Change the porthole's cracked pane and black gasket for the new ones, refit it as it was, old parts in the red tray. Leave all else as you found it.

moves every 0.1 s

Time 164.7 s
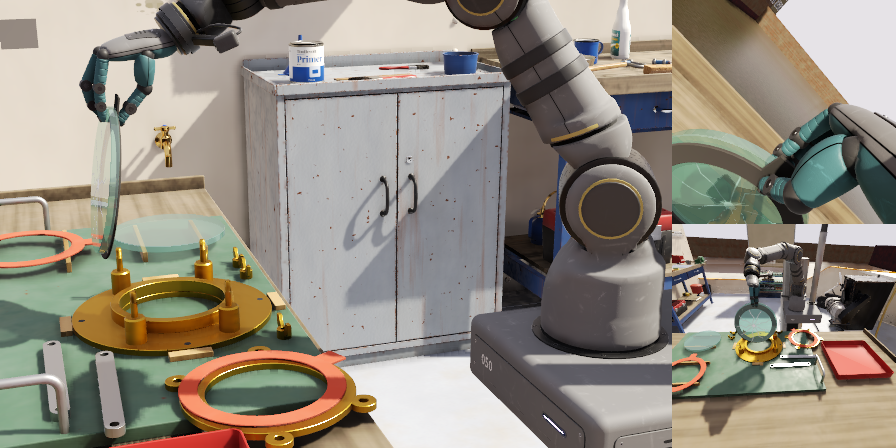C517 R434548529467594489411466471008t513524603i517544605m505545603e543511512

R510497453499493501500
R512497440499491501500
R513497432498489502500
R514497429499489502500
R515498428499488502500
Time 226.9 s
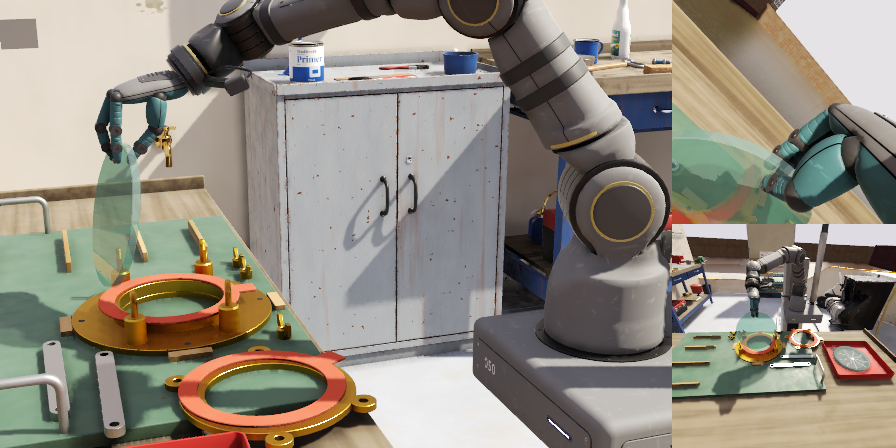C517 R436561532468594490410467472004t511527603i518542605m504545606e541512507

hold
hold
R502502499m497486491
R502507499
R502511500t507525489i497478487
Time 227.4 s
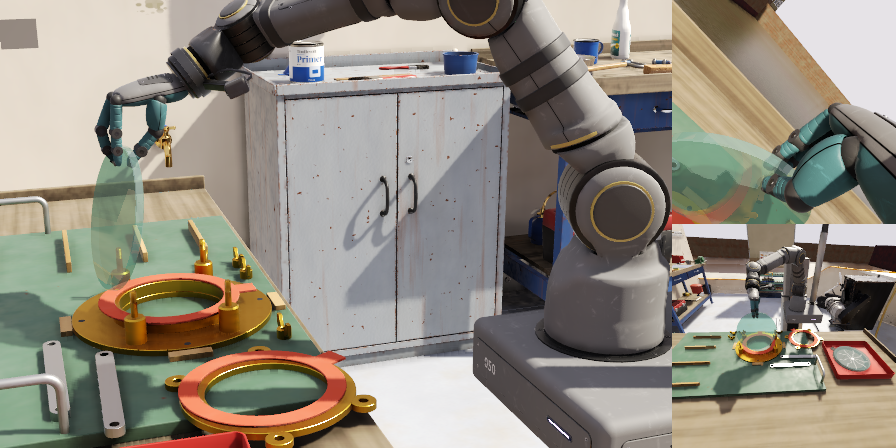C517 R436562532468594490410466472004t511527603i518542605m505545605e541513507

R502511500m499488492
R502509499
R502506499
R502505499m498488492
R503504499
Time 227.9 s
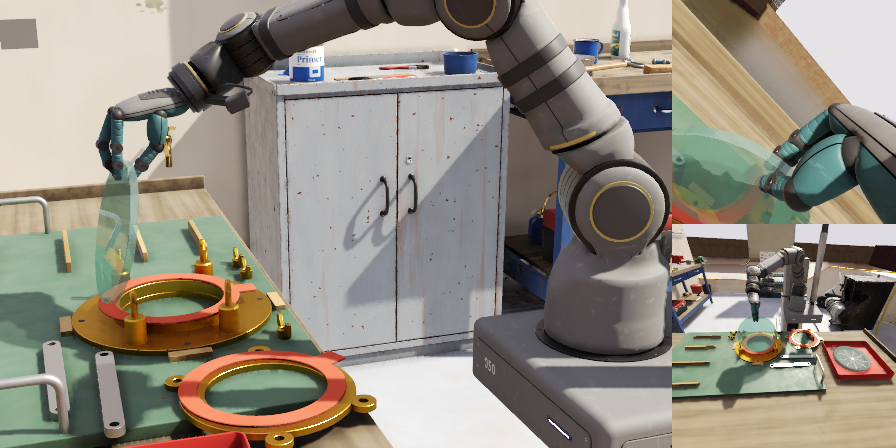C517 R436566532468594490410466472004t513526603i518542605m505544605e541513508

R502503499
R502500499m500490493
Ri497477486m500491494
hold
Rm502494496
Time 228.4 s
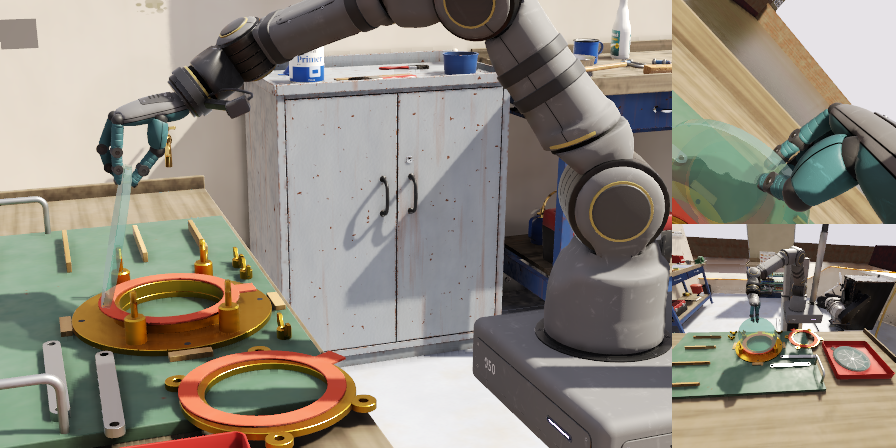C517 R436567532468594490410467472004t515526603i518543605m501542603e540513508

Rm502495498
R503498500499500501500
R508499501499500505500t502525489m501492495
R514501503498500509500
R522504506496499513500
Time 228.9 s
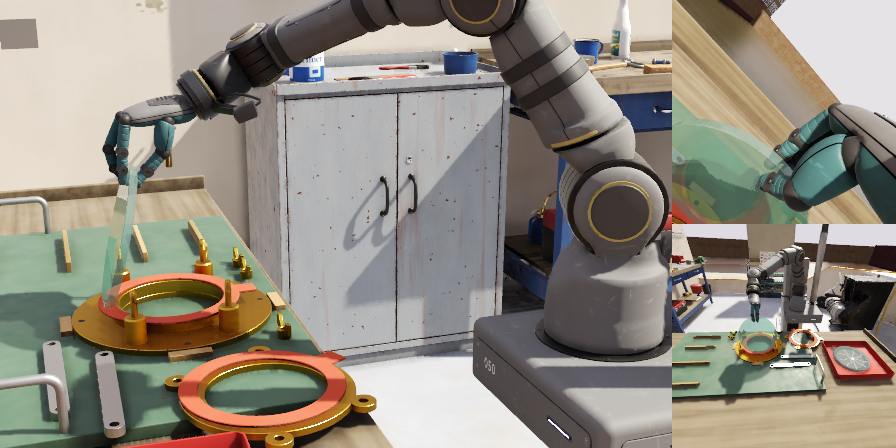C517 R438568532463592488412461472004t514527603i518543605m503543604e542512508

R527506508495499515500
R530509509495500516500
R531512509495500515500
R530514509495500515500
R529515509495500515500
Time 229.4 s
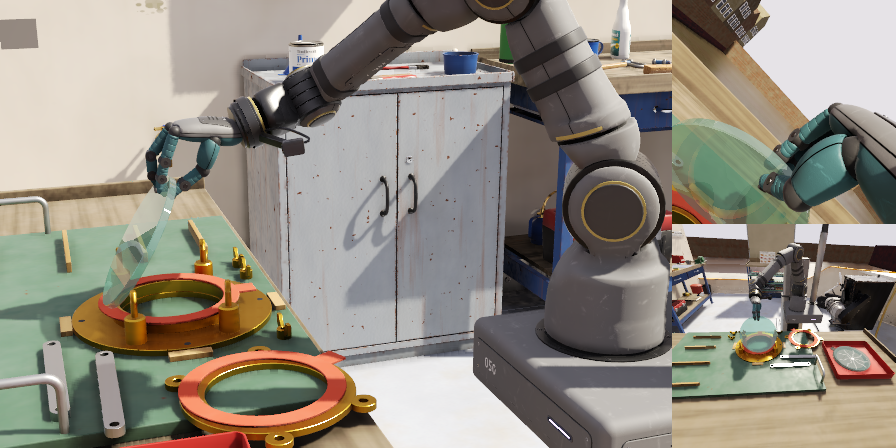C517 R449572536445581482422442475004t514526603i518543605m503543603e548510511

R527518509495500515500
R526519508495500515500t501525489i497476486m501493496
R525521508495500515500
R524523507495500515500
R522524506496500514500t502526489m502494497
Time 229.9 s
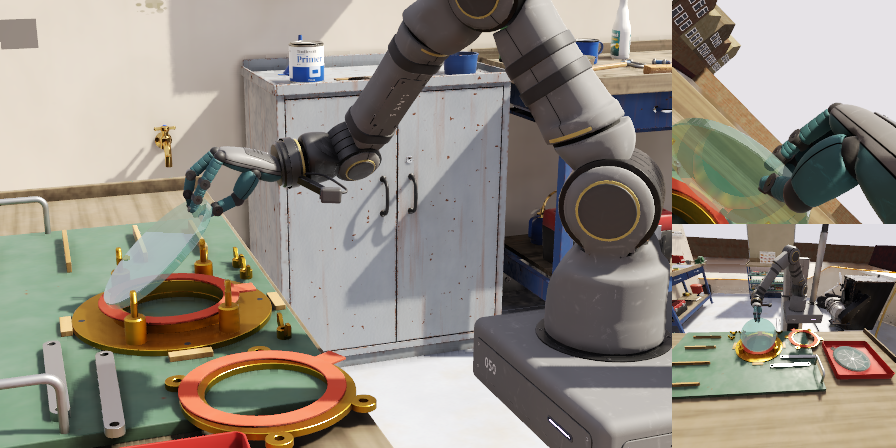C517 R458580539429567477436426480004t513525603i518542605m502542603e545512516

R521525506496500514500
R519526505496500512500
R518527505496500511500
R515527504497500508500t503528488i497479487m500493496
R513526503498500506500
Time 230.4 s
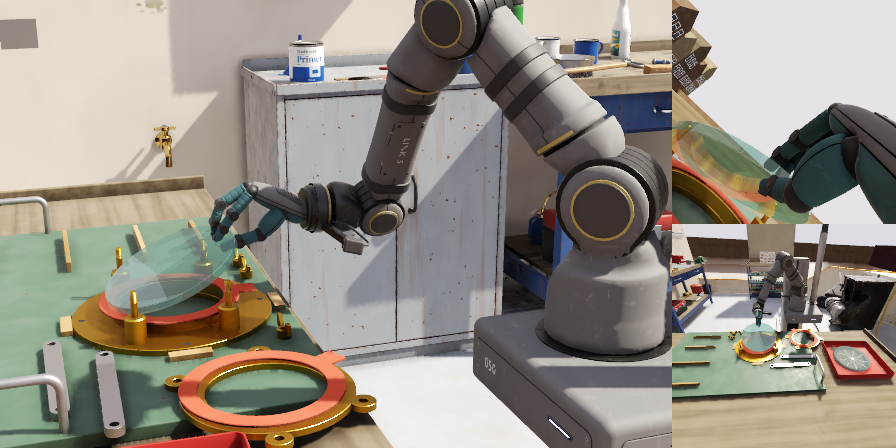C517 R464590541420554474448416484005t512524604i518540605m504542603e537520524

R509519502
hold
hold
R502501499501500499500t504530487i497480488m500495497
hold
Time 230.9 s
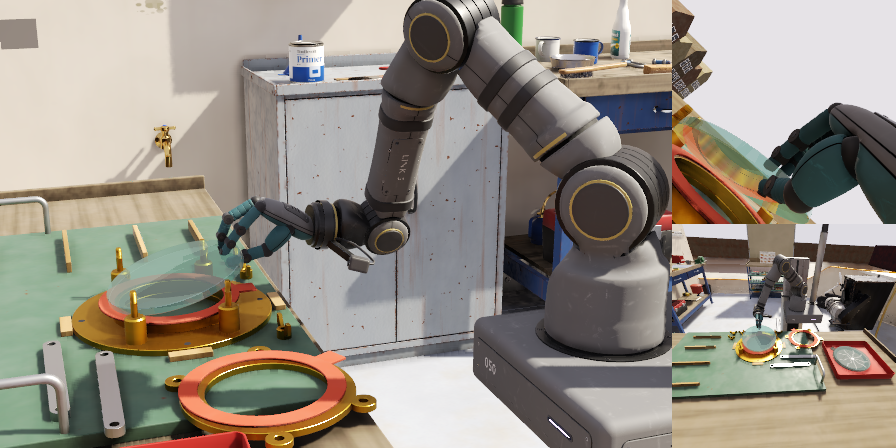C517 R466594541419552474451414485005t512523604i518540605m503542603e534524527

hold
R501503500
R500508500m501495498
R498510499
R496509498
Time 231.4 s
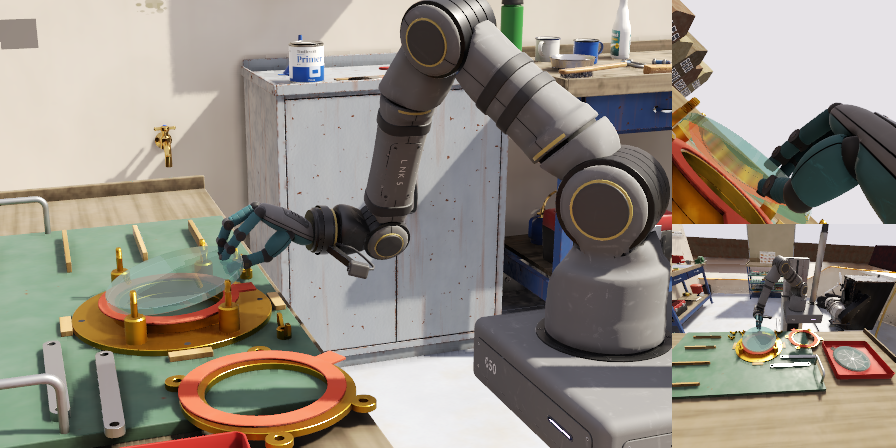C517 R465596541419552474451414484006t513523604i518541605m504542603e533525527

R495507497
R495505497
R495504497
R495503497
R497504497
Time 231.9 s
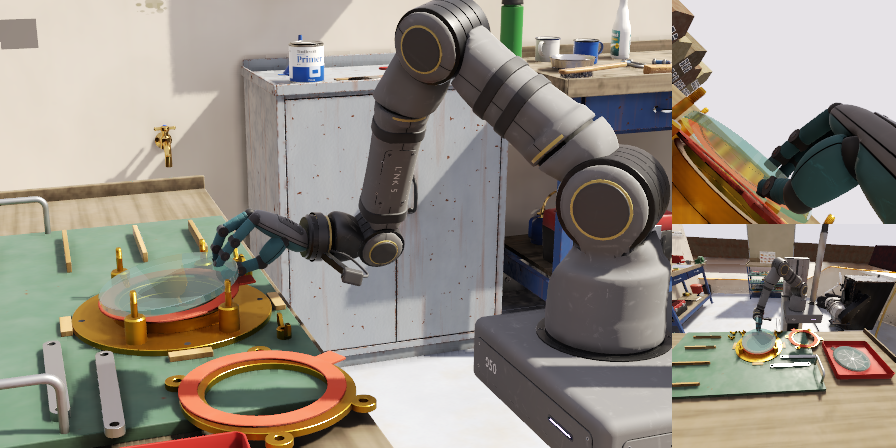C517 R463598541418551474451414485006t513523604i518541605m504542603e532528528

R499504497
R501505498
R501505498
R502506498
R503506498
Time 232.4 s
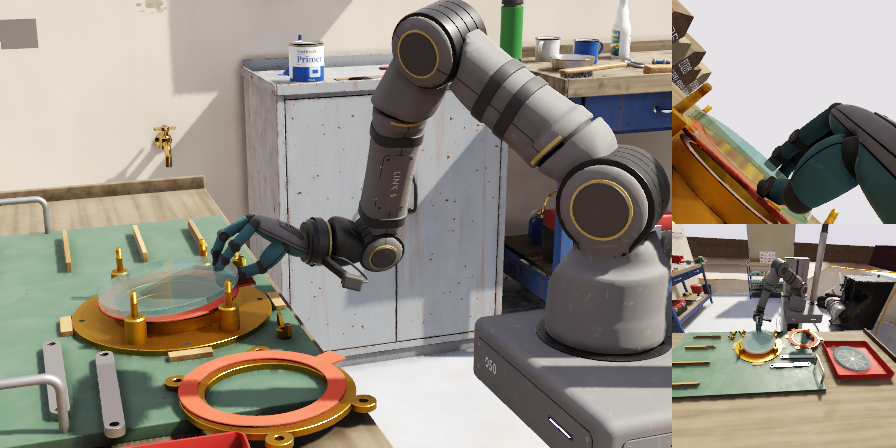C517 R464600541418551474451414485007t513522604i518541605m504542603e531529529

R504505499
R505503499
R504502500501500497500
R504501500
R503501500
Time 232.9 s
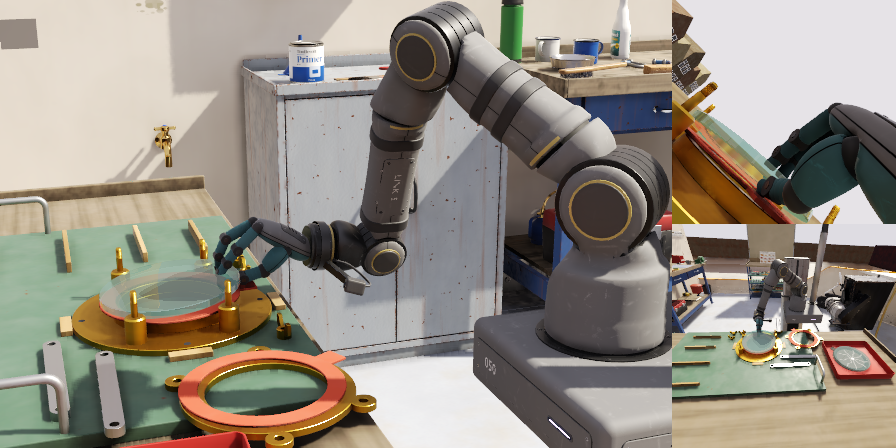C517 R464601541418551474452414485007t513522604i518541605m504543603e531530529

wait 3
Rt502531487m500495499
R502501500501500498500t500517495i499489495m500498499
Rt500499500i500499500m500499500
Ri500501500m500501500
R501499499t500499500i500501500m500502500
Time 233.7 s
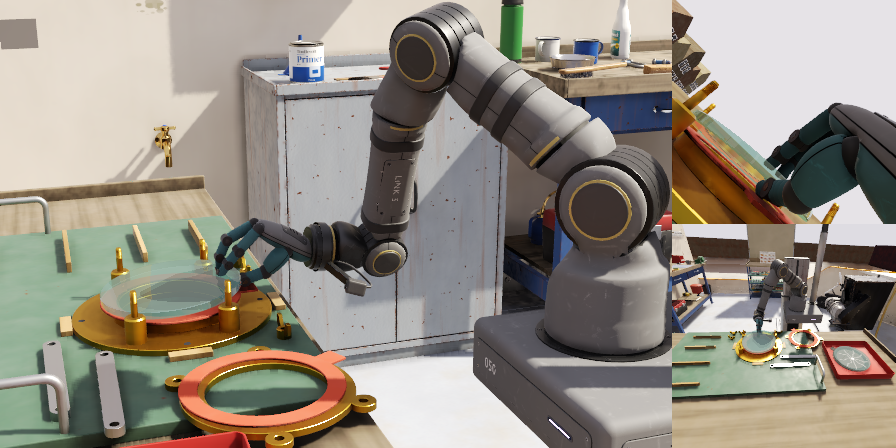C517 R465601541418551474452414485010t514521604i518542605m504543604e531530529

Rt500498500i500502500m500503500
Rt500497500i500503500m500503500
R502499499500500499500t500495500i500511499m500508501
Rt499495500i500515499m500509501
Ri500512499
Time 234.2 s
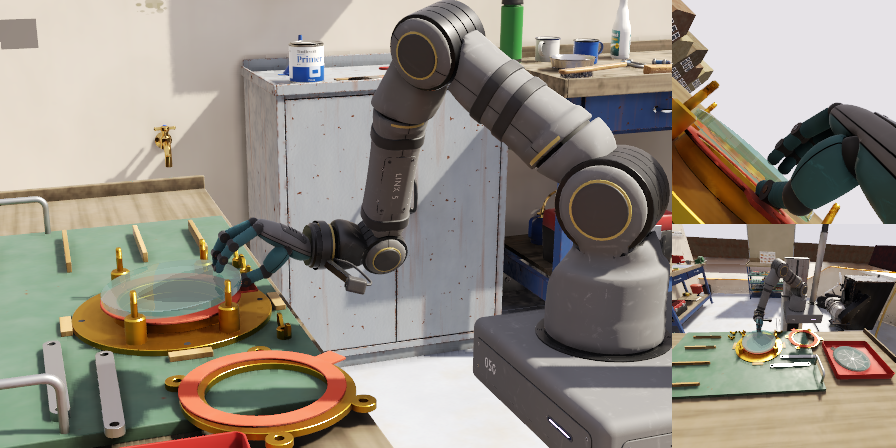C517 R465601541419552474450415484019t513520604i518552605m504551604e531529529

Ri500505501
Rt499496501i500499501m499502501
R504499501t499495501
R506499501
R508499502
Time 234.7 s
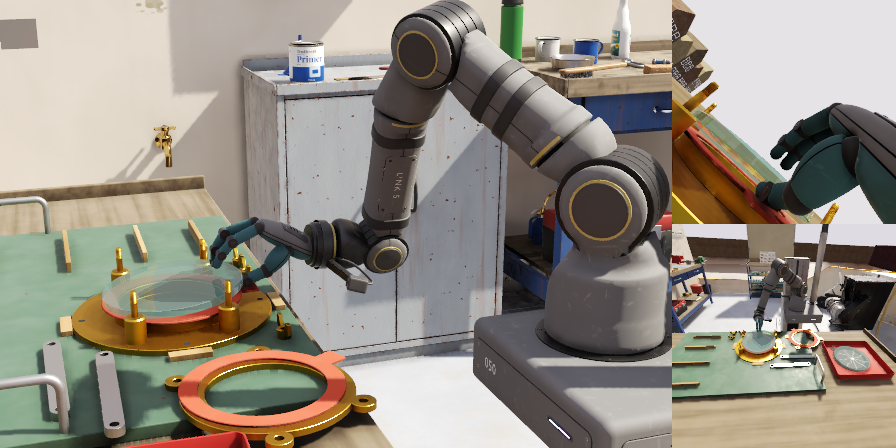C517 R465601541419552474450415484023t513520604i518556605m503555605e531529529

R509499502
R509499502
R510500502t500495501
R510500502
R509500502
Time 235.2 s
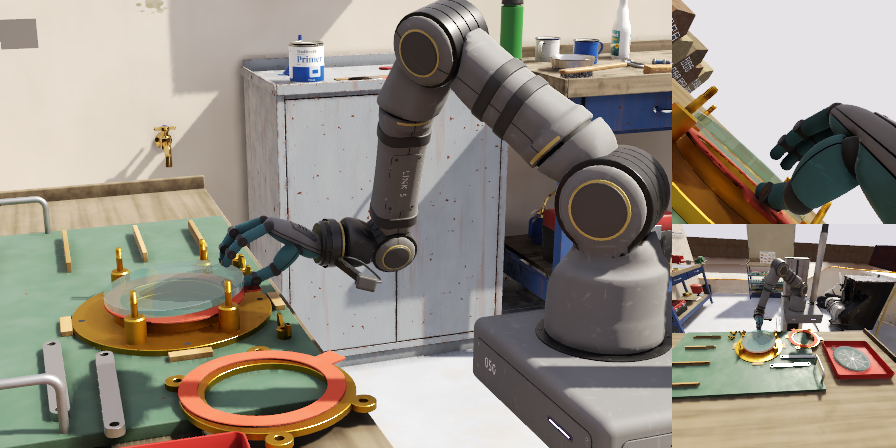C517 R468601542419552474450415484023t513520604i518555605m503556605e532528530

hold
hold
hold
hold
R511496502501500498500
R519493503501500496500t499494501
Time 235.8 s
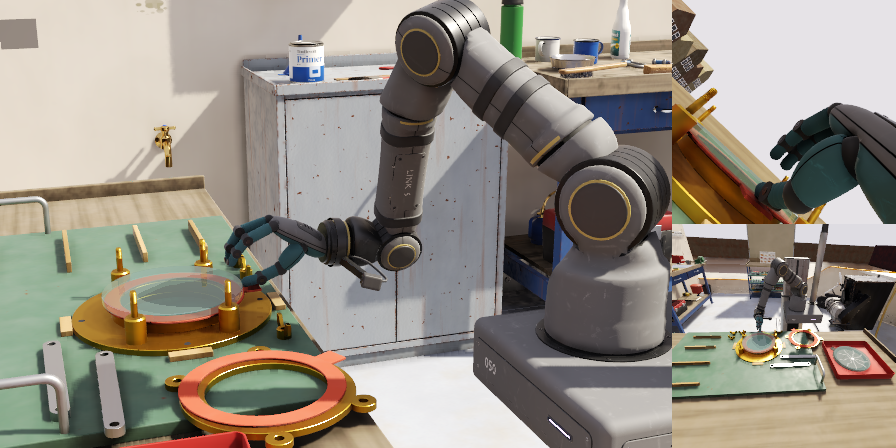C517 R470601543419553474450415484024t513519605i518555605m503556605e533528530

R520487502503500491500
R514484498504500487500t500499500
R504481494506500482500t500505499
R496480490507500479500t501507499
R491480488508500477500t500507499
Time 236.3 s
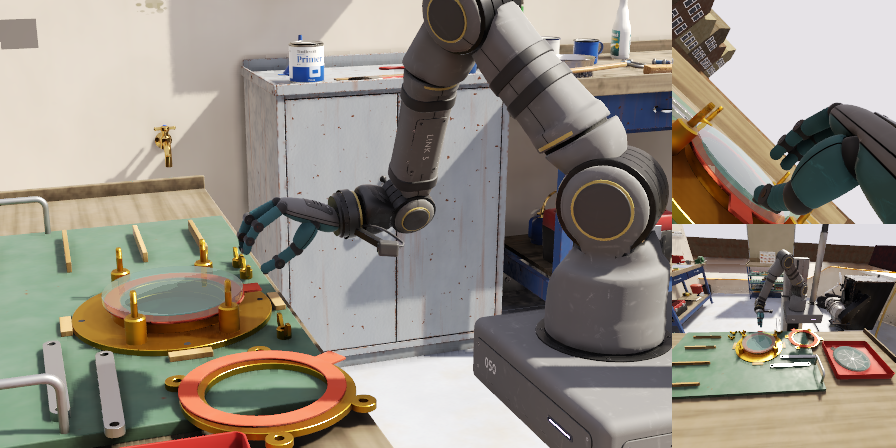C517 R474596542431568477435427480025t512518605i518555605m503556605e541517522

R488480487508500476500t500505500
R487480486508500476500
R487480486508500476500
R486482485508500476500
R485484485509501476500
